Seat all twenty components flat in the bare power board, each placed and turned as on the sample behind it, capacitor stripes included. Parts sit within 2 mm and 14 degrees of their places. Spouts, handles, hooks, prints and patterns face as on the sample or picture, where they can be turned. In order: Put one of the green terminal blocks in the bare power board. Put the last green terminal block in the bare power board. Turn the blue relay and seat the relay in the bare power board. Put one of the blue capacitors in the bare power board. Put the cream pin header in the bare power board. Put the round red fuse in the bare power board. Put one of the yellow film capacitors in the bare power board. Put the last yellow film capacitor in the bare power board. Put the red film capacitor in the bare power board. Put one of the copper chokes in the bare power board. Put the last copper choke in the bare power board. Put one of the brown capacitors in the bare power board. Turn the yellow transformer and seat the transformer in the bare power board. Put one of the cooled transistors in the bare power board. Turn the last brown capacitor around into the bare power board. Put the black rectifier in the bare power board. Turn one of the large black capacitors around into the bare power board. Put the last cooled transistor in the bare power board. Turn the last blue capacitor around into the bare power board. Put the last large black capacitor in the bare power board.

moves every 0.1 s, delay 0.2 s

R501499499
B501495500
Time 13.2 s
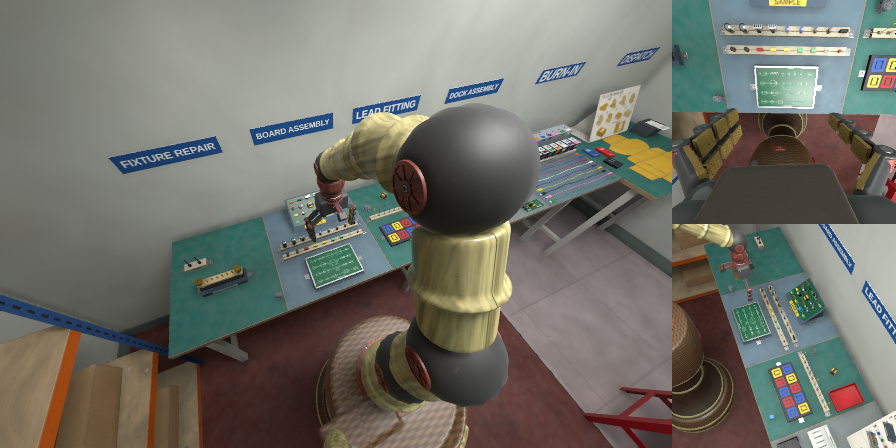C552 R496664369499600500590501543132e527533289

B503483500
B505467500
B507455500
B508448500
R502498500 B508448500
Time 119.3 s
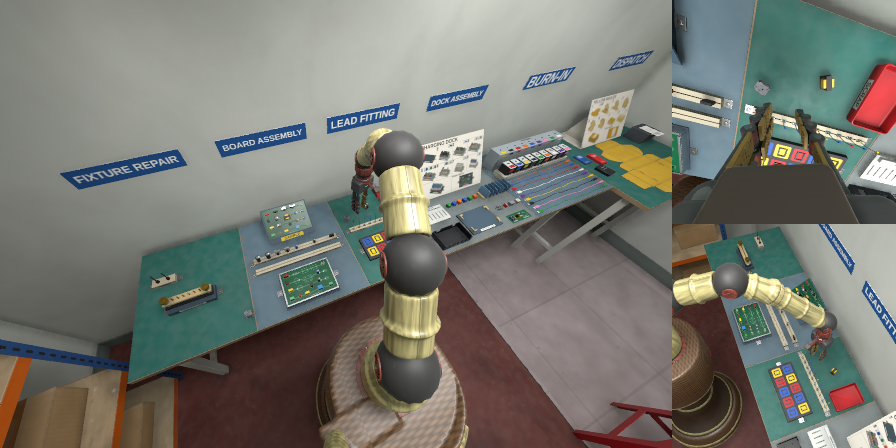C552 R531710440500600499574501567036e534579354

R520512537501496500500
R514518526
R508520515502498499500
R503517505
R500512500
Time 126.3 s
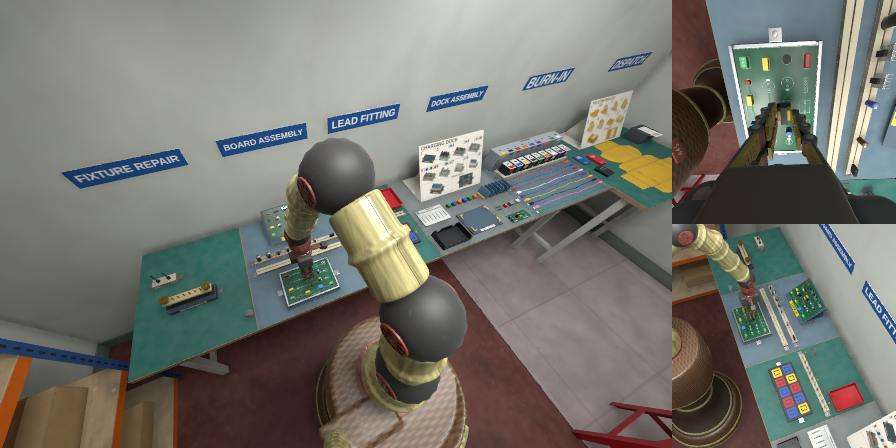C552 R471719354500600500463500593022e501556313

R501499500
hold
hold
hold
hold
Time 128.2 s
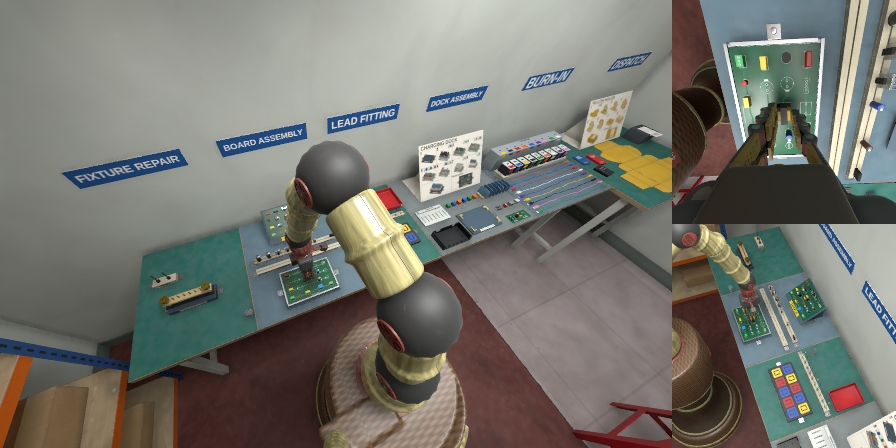C552 R470721355500600500463500593022e499558316

hold
R502501499
R502497499
R502496499
R503495499
R503498499
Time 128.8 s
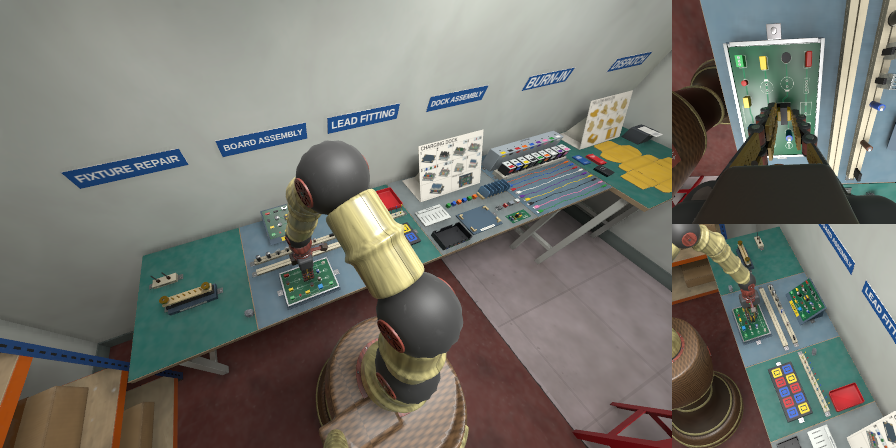C552 R471721354500600500463500593022e500558315

R502501499
R501503500
R501503500
R501503499
R501502499
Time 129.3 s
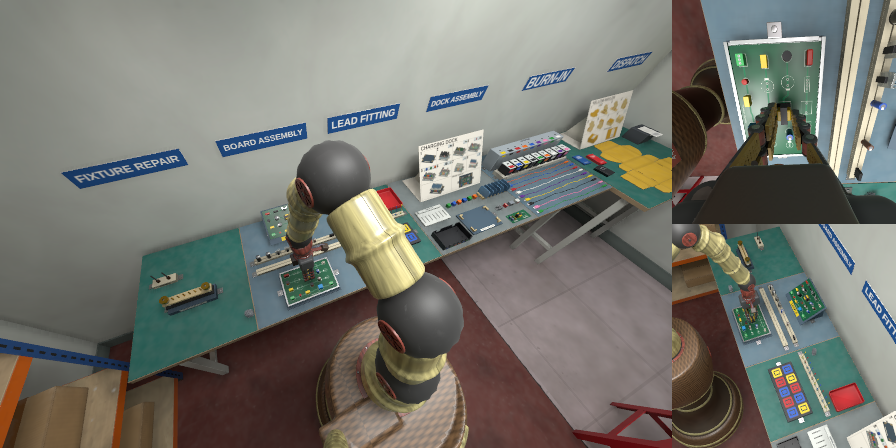C552 R471722354500600500463500593022e500558315

hold
hold
R501501499500499500510
R501501499500499500505
R501501499500500500500
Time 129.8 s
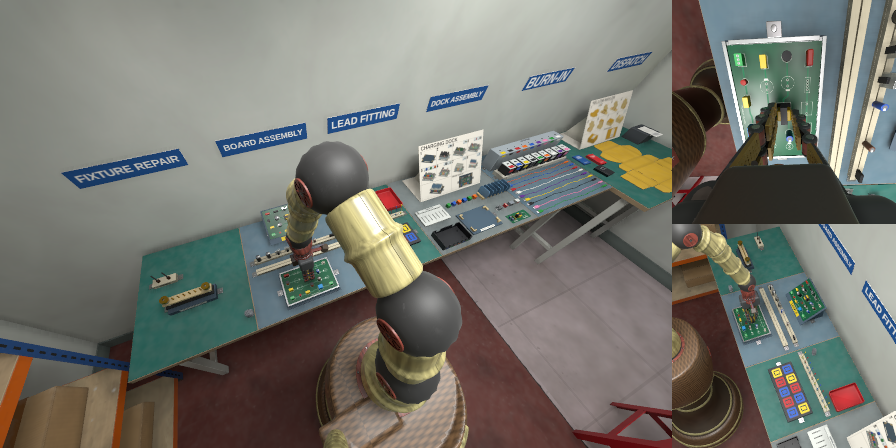C552 R471722354500600500463500593022e499559316

hold
R501499500
hold
hold
hold
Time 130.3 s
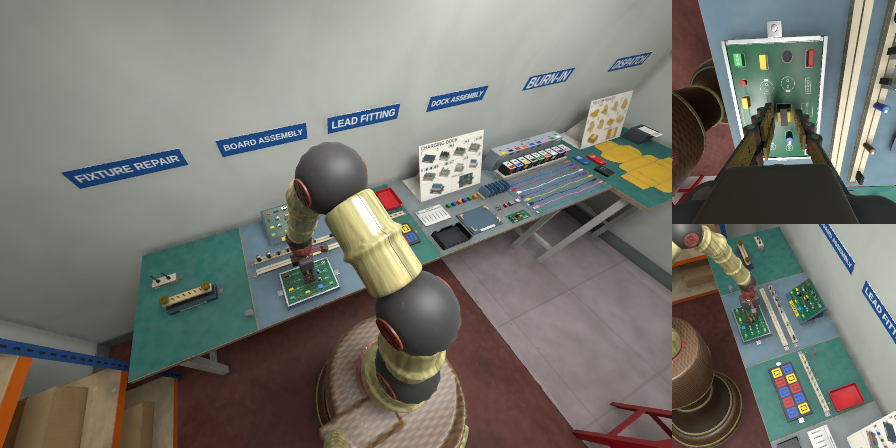C552 R471723354500600500463500593028e499559316

hold
hold
R502492500
R502485500500500500494
R500477501
R498474503
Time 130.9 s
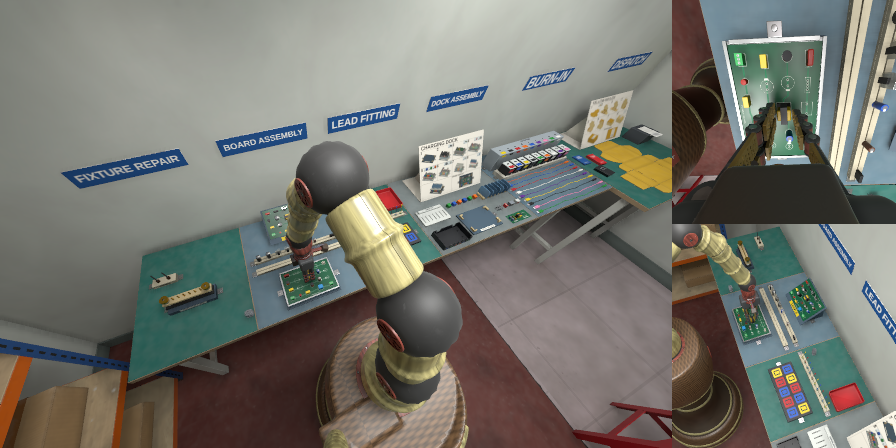C552 R471720354500600500463500593027e501557314

R490479513
R482487525
R474494535
R470498540
R469499542
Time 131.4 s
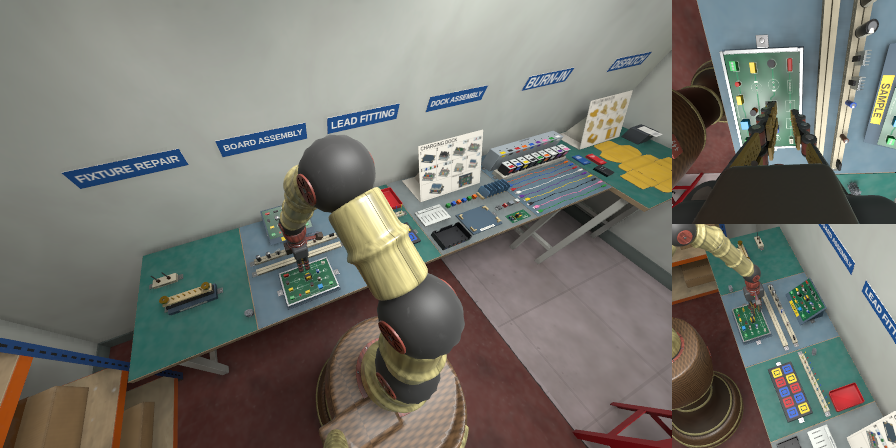C552 R462712366500600500462501593021e499556315

R470498541
R471499539
R474501535
R481509525
R489515515
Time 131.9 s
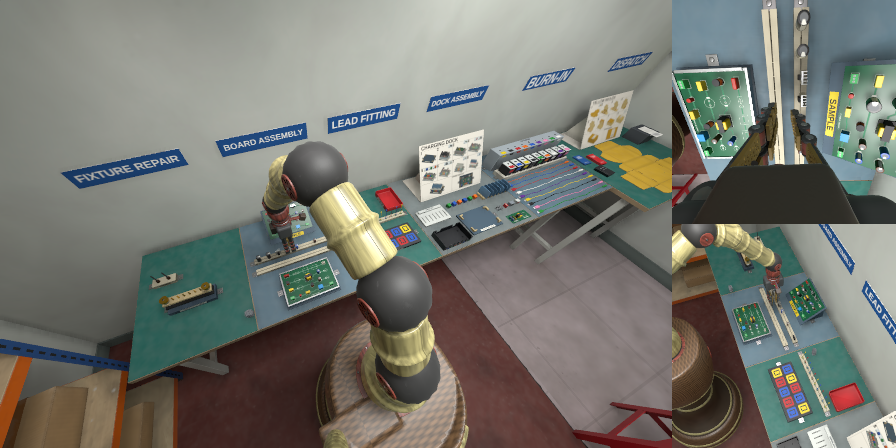C552 R447713385501600499462501593021e491567326

R497516506
R500512501
R502506499
R501502499
R501500500
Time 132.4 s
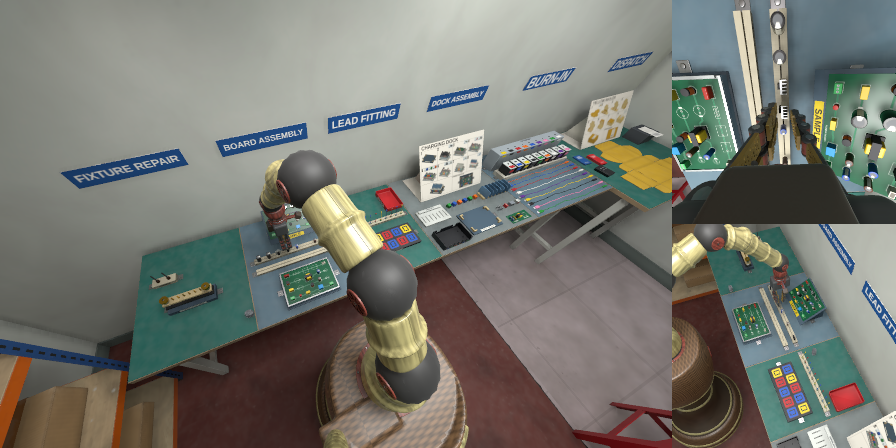C552 R444720389500600499462501593021e488573331

hold
hold
hold
hold
R501501500
R501503500500501500500
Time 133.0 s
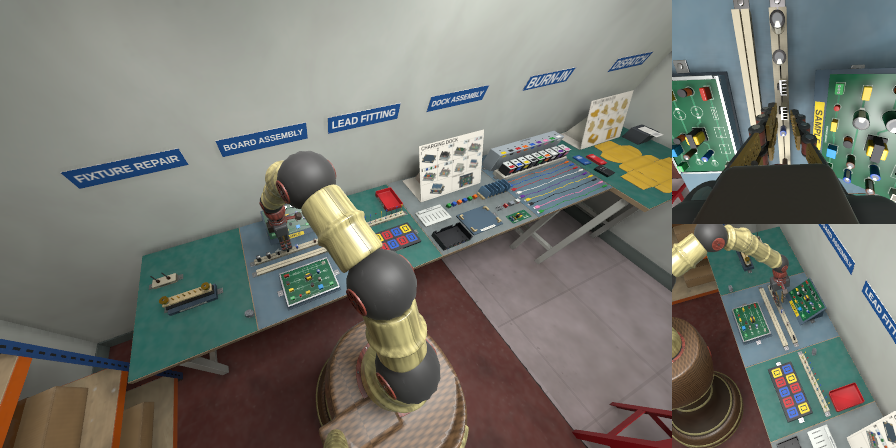C552 R444721389500600500462500593021e488574331

R501506499
R501506499500500500486
R502505499
R502502500
hold
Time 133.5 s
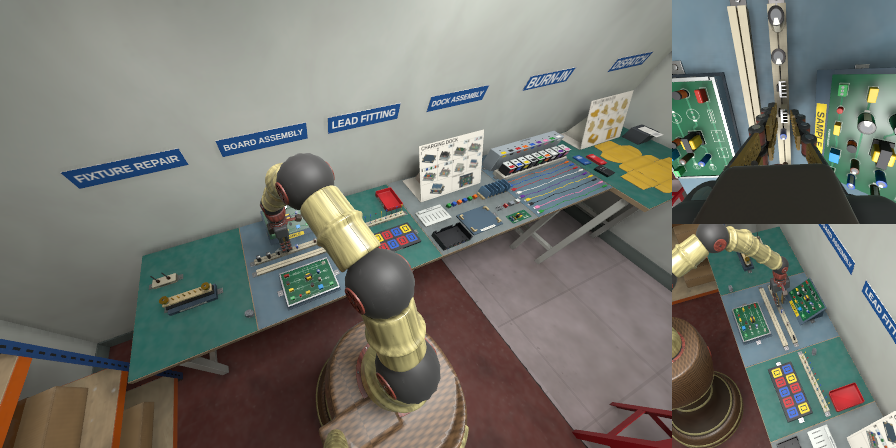C552 R444724389500600500463501593021e487576332

hold
hold
hold
R501492499
R504485497500500501496
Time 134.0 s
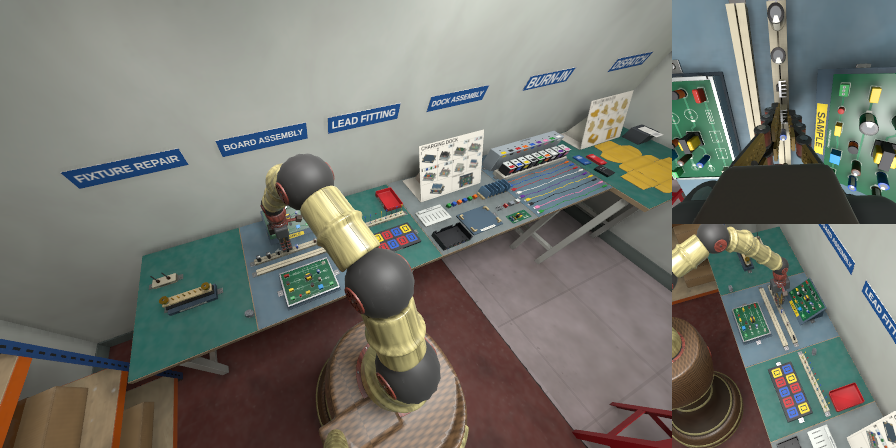C552 R444724389500600500463500593010e487576332

R513481491
R525482483500500500500
R536487476
R542493472500500500504
R544498471
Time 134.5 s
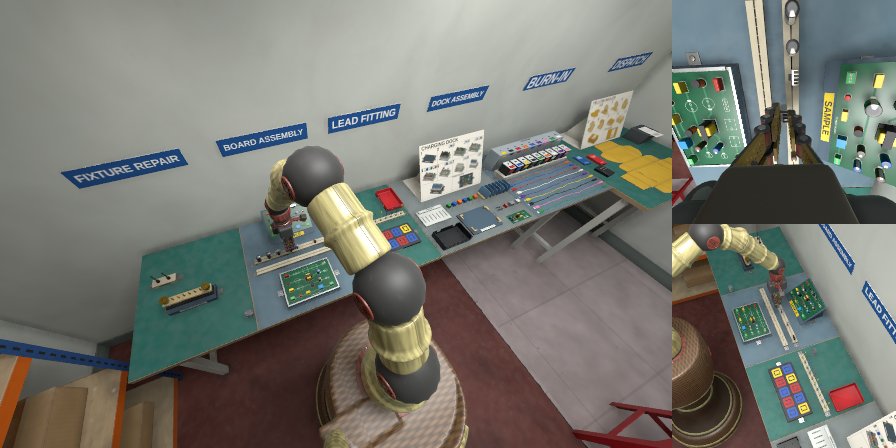C552 R456717382499600500463499593010e493567327

R542499472
R537499475
R530500480
R520502487
R511505492
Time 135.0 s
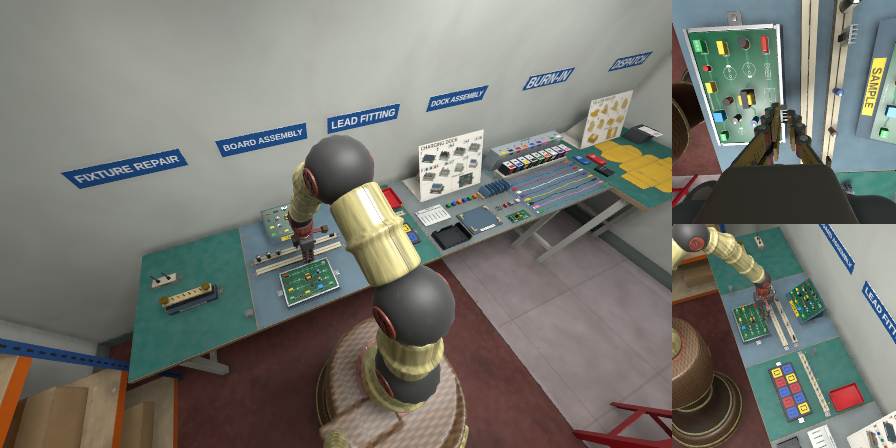C552 R473717370499600501463499593010e503559320

R505505497
hold
R501500500
hold
hold
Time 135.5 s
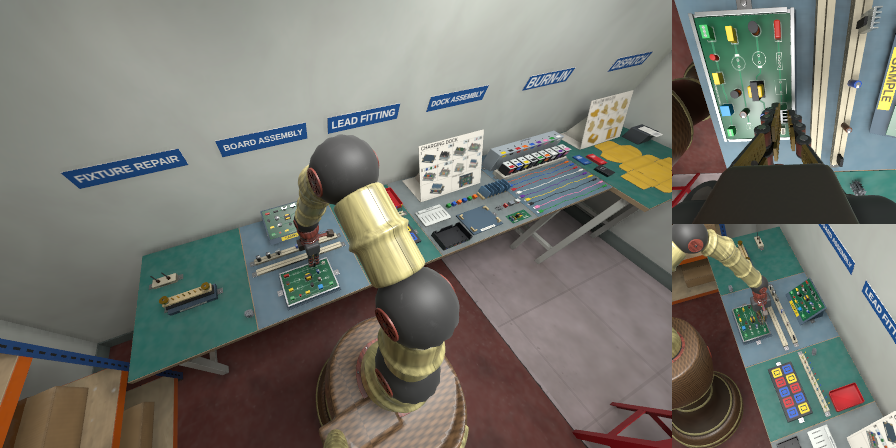C552 R476719368500600500463500593010e504559321

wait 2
R502499499500499500500
R502500499
R502503499
R501505500
R501504500
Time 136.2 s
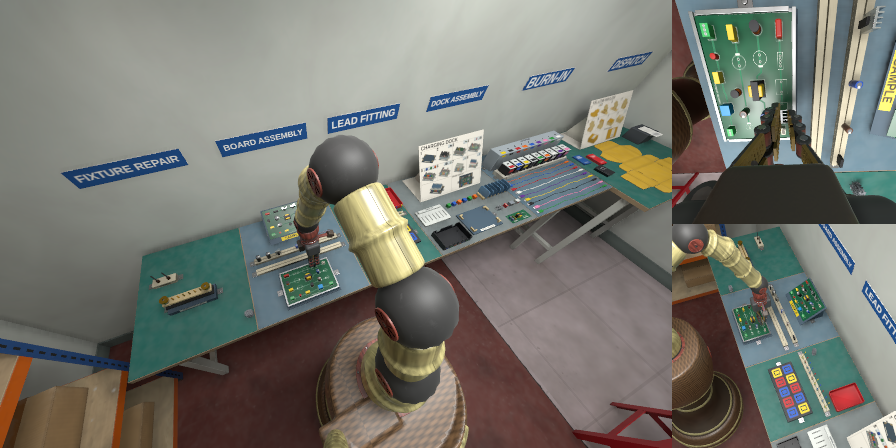C552 R476721368500600500462500593010e504560321

R501503499
hold
hold
hold
R502500500500500500510
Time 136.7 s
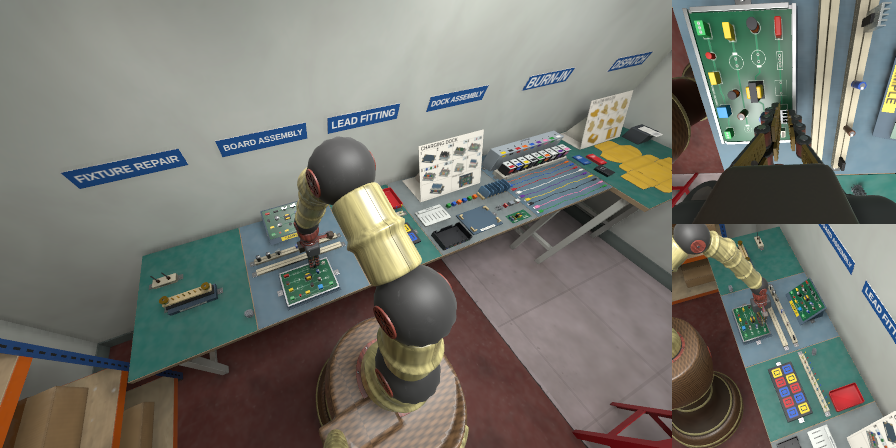C552 R476722368500600500462500593010e503561322

R502500500500500500505
hold
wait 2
R501499499
hold
hold
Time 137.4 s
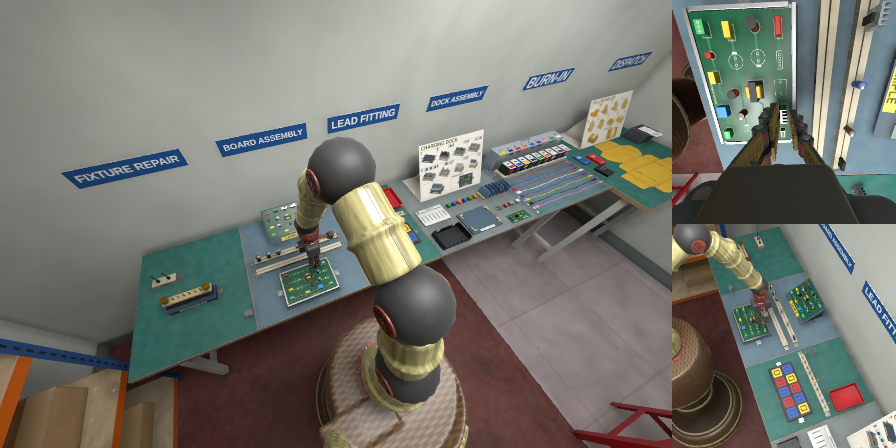C552 R476722368500600500462500593015e503561322

R501493499
R501486500500500500509
R501478503
R501476507
R501481520
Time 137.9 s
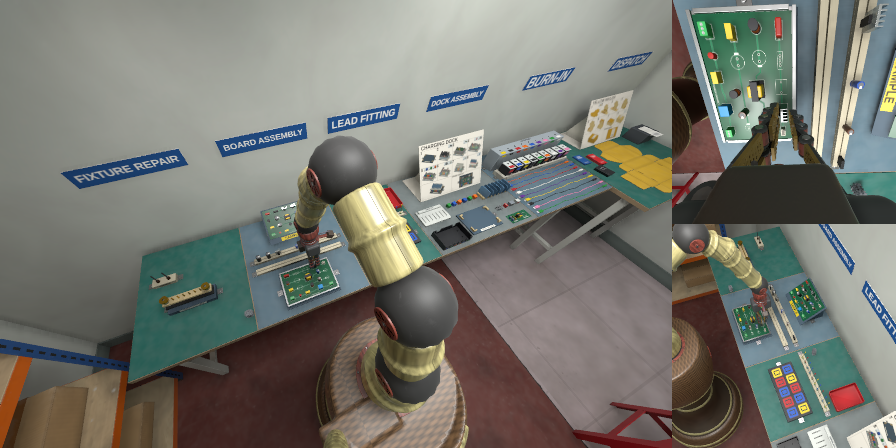C552 R476719368500600500462500593015e505558320

R500489534
R499496545
R499499550
R500501548
R500503543
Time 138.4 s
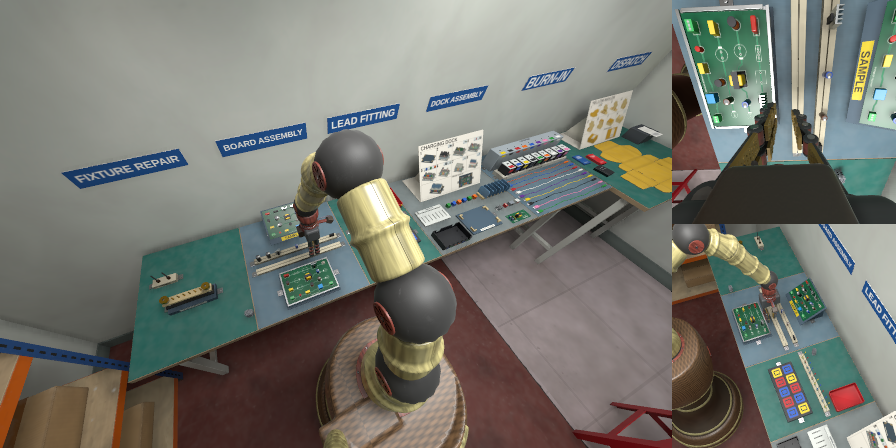C552 R475713384500600500462500593024e505561327

R500510530
R500517516
R500518505
R501513501
R501506500
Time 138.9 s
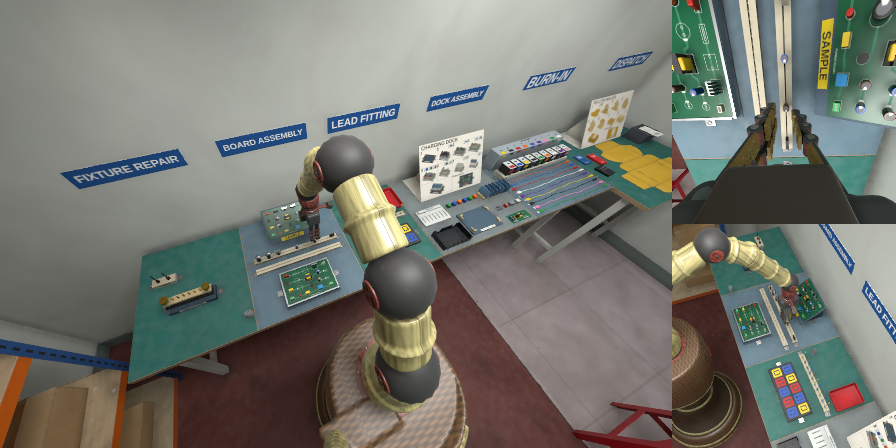C552 R475719400500600499462501593024e504571337

R501503499
hold
hold
hold
R501501499
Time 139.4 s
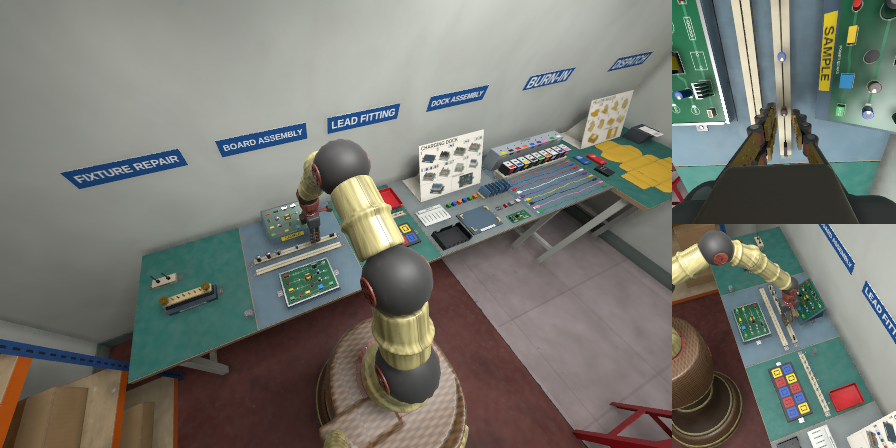C552 R475722401500600500462500593024e503572338

R501505499
R501507500
R501507500500501500484
R501505500
R501503499
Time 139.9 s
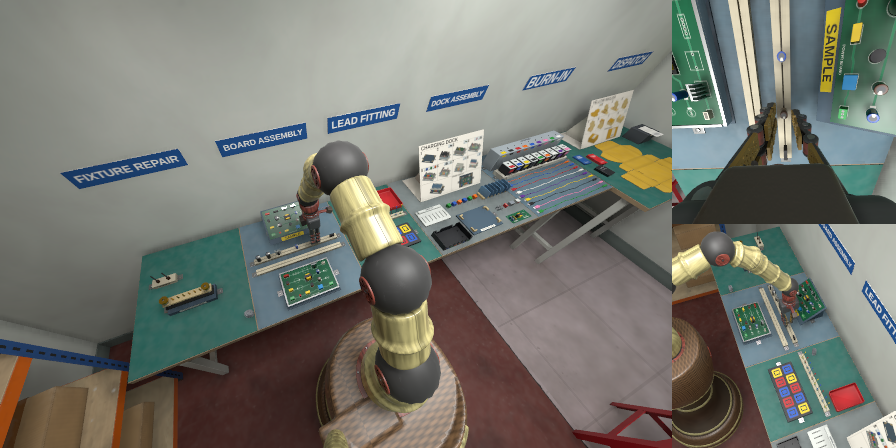C552 R475725401500600500463500593024e503574339

hold
hold
hold
R502492499500501500500
R502486498500504500497
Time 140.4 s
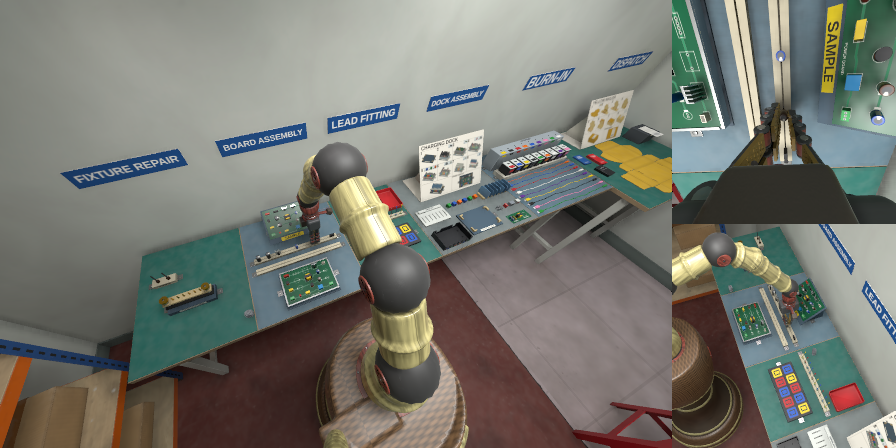C552 R475726401500600500463500593011e503575339

R504482492500516501497
R506483487500528501497
R507487484500535500497
R506491484500537500497
R506495484500537500497
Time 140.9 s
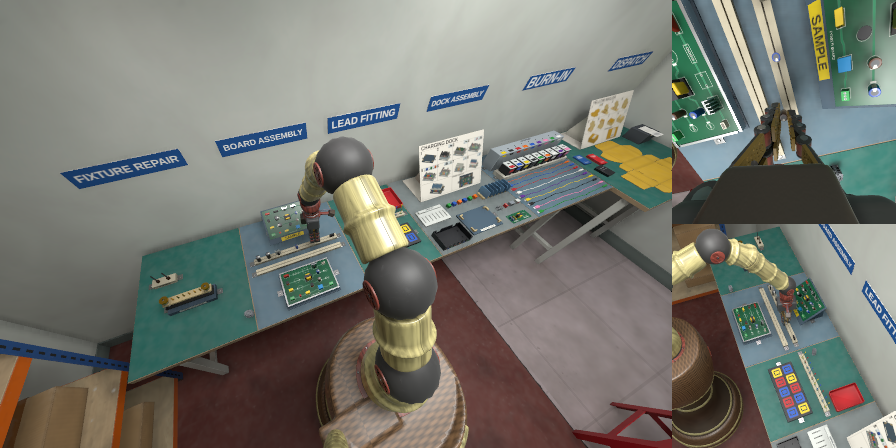C552 R476719397500600500498500600011e505568335

R507497484500537500497
R507497484499537500497
R507497484499537500497
R507498484500537500497
R507499483500537500497
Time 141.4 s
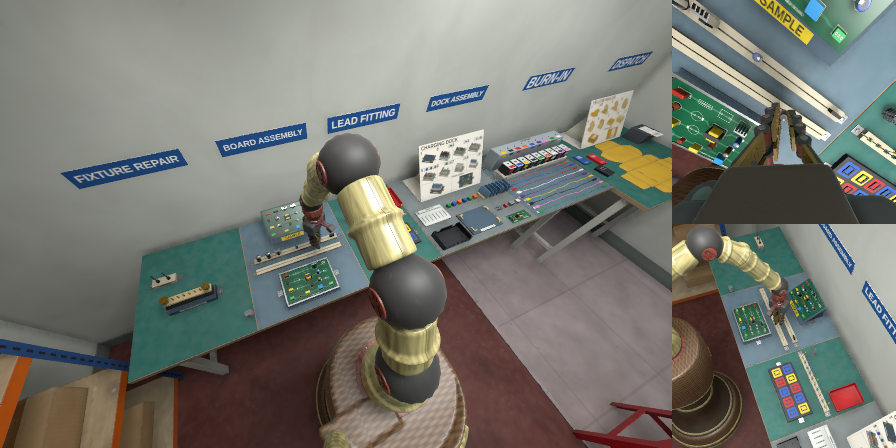C552 R479718388500600500562500578011e507564330

R507498484500537500497
R507498484500537500497
R506498485500537500504
R507499483499537500500
R507499484500537500500
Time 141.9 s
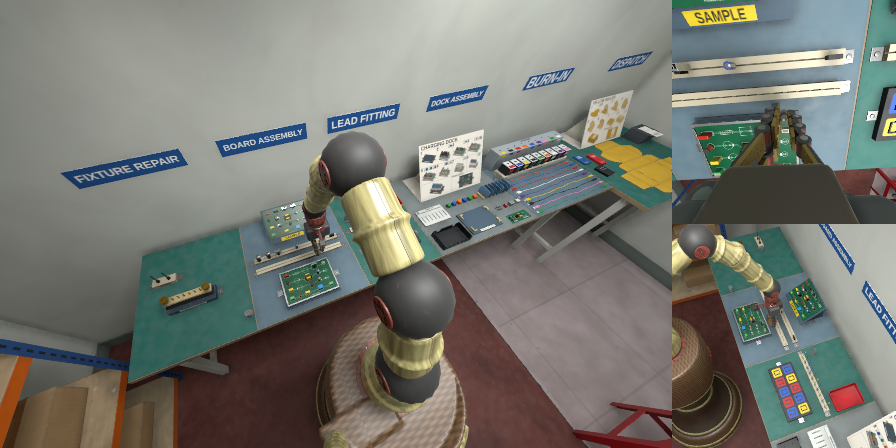C552 R482718380500600500598500521011e508561326

R507499484500537500500
R507498484500537500500
R507498484500537500500
R507499484500537500500
R507499484500537500500
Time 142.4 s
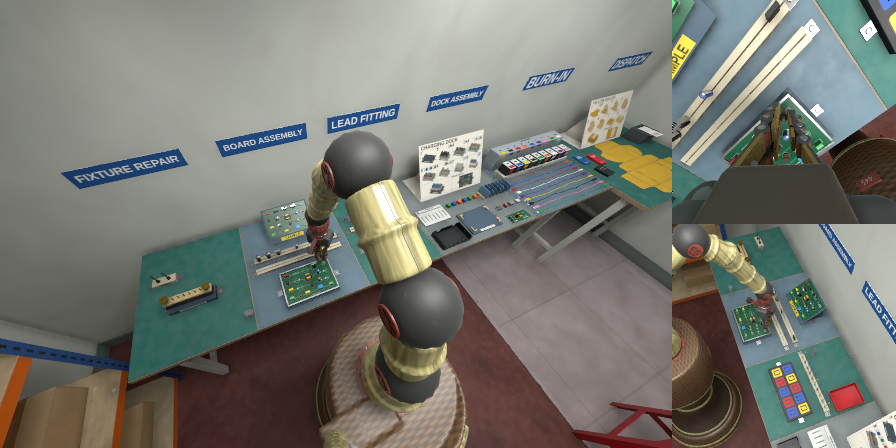C552 R486718371500600500585500448011e509558322

R507500484500537500500
R507501484500535500500
R505504488500527500500
R504508492500518500500
R502506497500509500500
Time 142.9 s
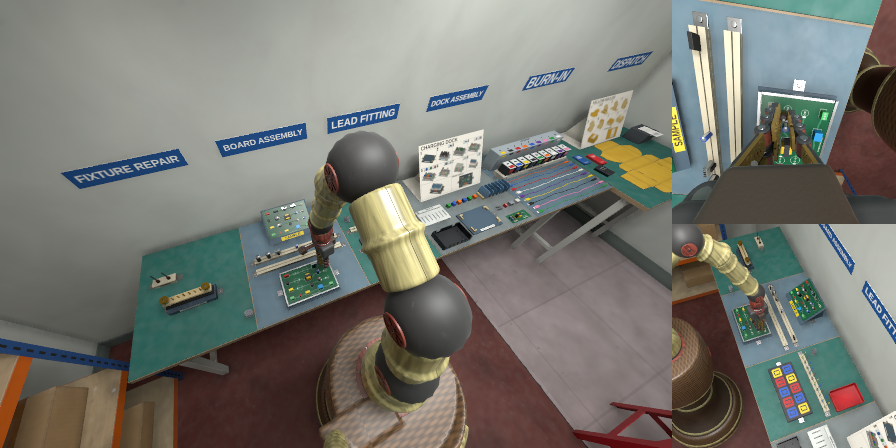C552 R488720364500600500542500409011e510557319

R501502499
R501499500
hold
hold
R501499500
hold
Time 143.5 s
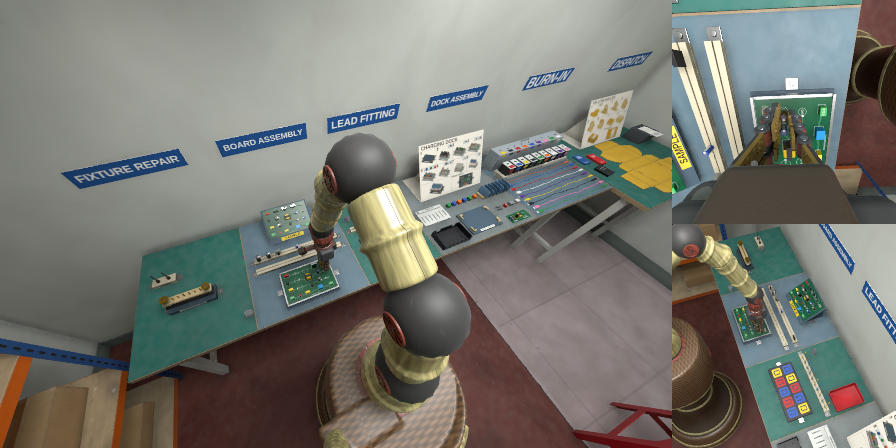C552 R489721363500600500537500407011e510558320

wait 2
R501499499
R501501499
R501503499
R501504500
R501504500
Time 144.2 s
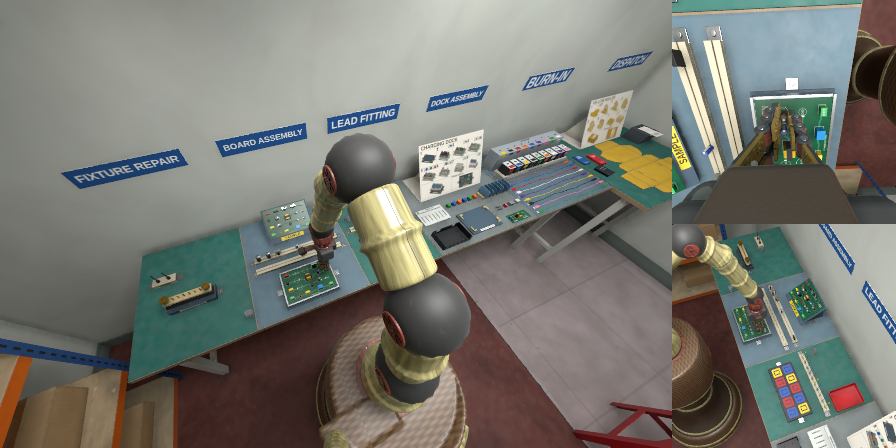C552 R489722363500600500538500407011e509559321

R501503500
hold
hold
hold
R502500499500500501510
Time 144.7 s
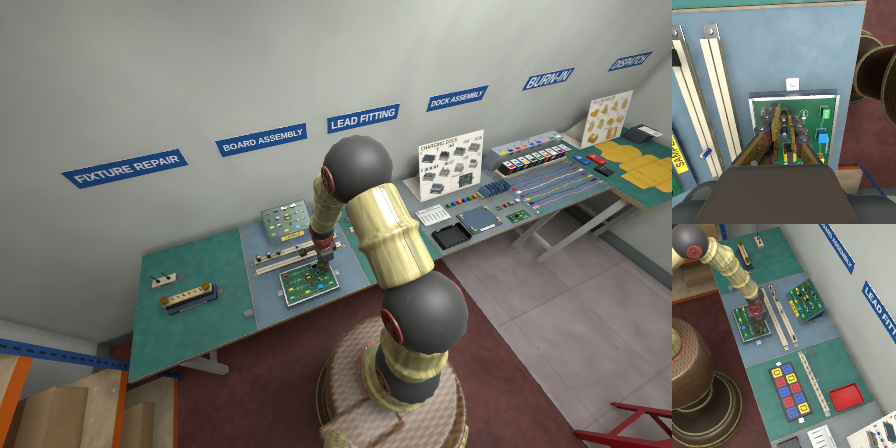C552 R488724364500600500538500407010e509560322

R502500499500500501507
hold
R501500499
hold
hold
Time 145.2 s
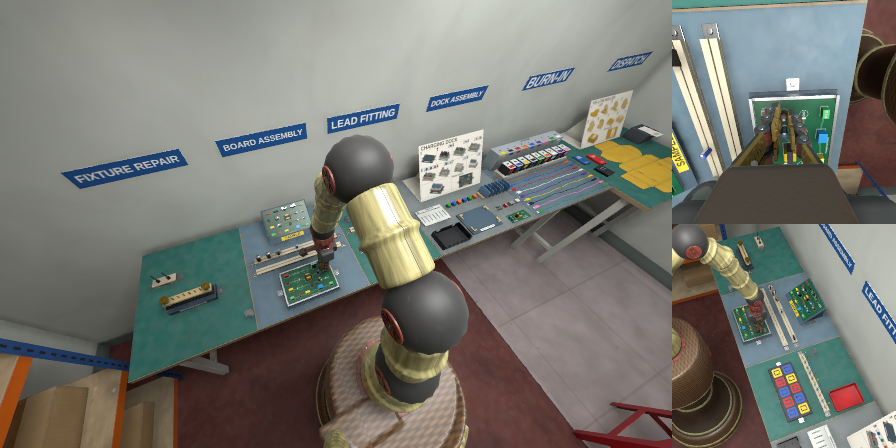C552 R489724364500600500538500407012e509560322

hold
hold
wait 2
R501492500
R501484500
R502477502
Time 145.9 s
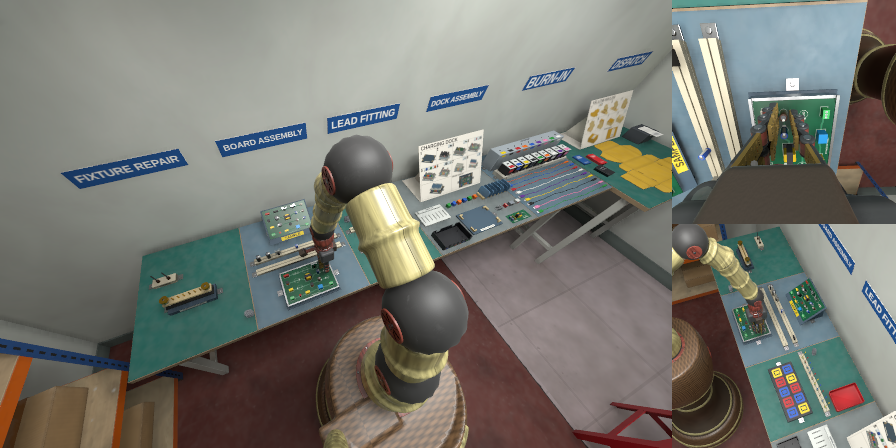C552 R489723363500600500538500407018e510559321

R503474506
R504480520
R506489534
R507496546500500499500
R508498552
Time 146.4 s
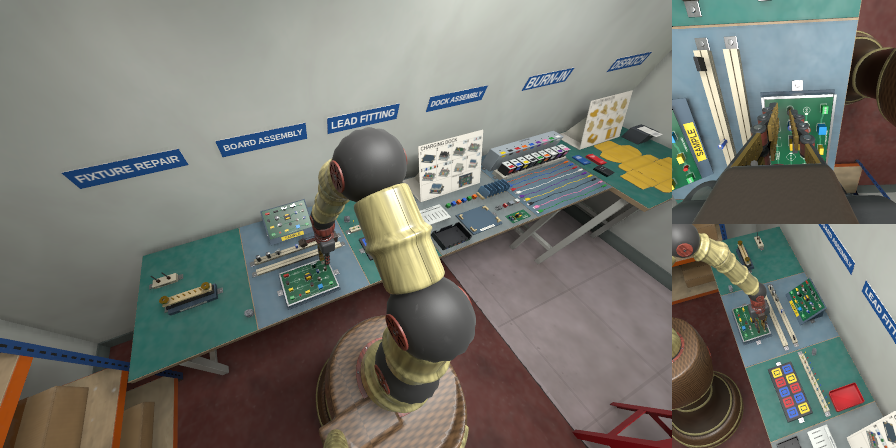C552 R490714375499600500538500407018e513556320

R509498553
R509498552
R508499550
R508503545
R505511533
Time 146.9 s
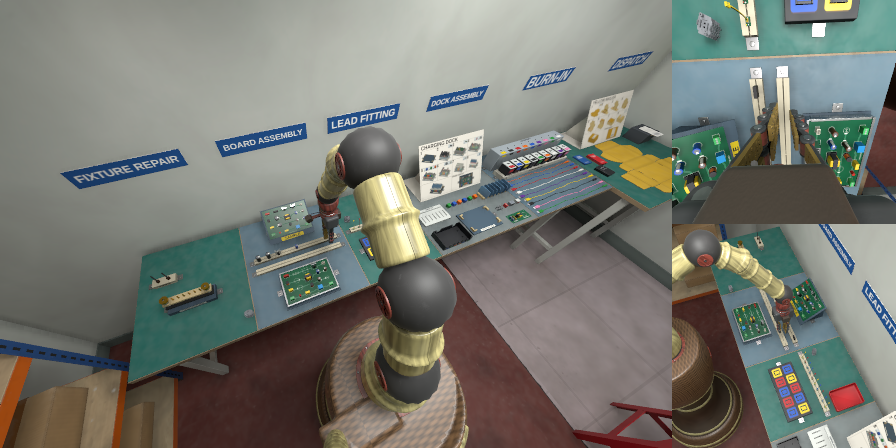C552 R494714399500600499538499407018e515564334

R503518518
R501518506
R501513500
R500506499
R500502499
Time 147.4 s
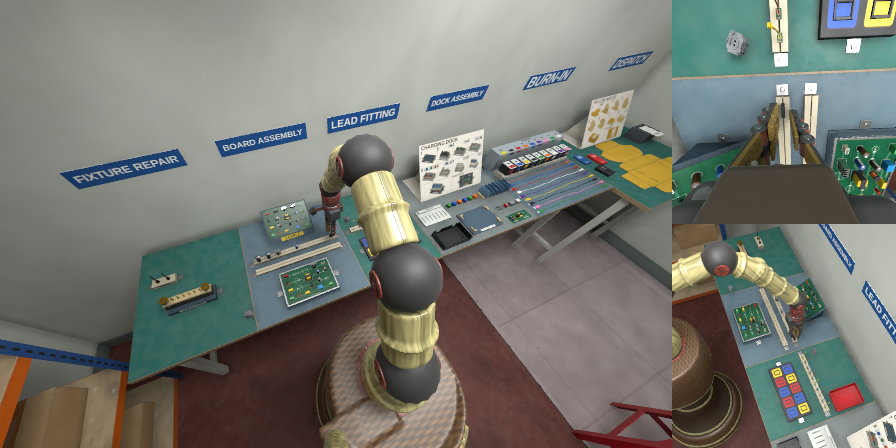C552 R495722409500600500538500407018e515573342

hold
R500500499
hold
hold
hold
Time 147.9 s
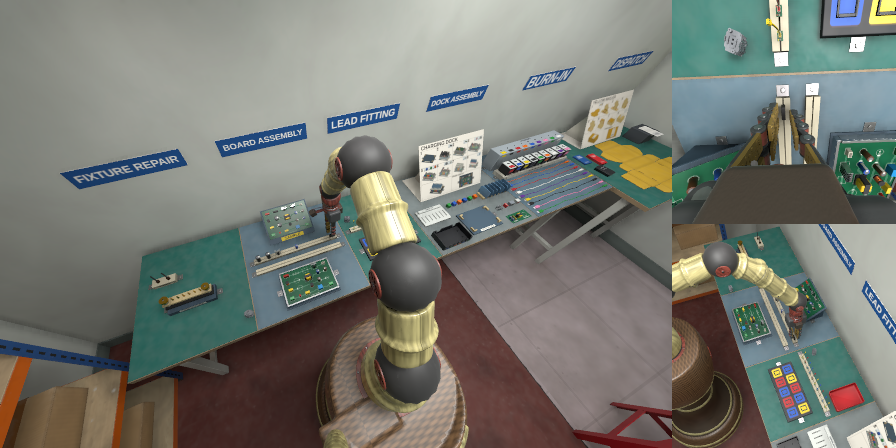C552 R495723409500600500538500407018e514573342

R500501499
R500504500
R500507500
R500507500500500500482
R500505498
R500503498
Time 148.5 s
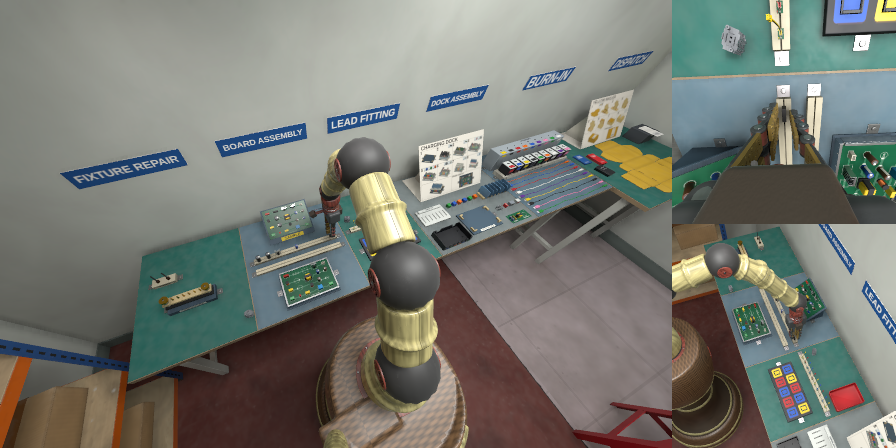C552 R495726409500600500538500407018e514575344

hold
R501499499
hold
hold
hold
